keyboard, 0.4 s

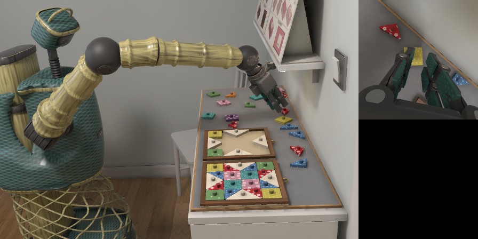R 317 539 1424, 51 84 20, 37 0 -93, 25. Base. Camera 629, -3 37 93, 100 9 0

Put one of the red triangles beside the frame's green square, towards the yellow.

> d36 w70 i2 e15 l6
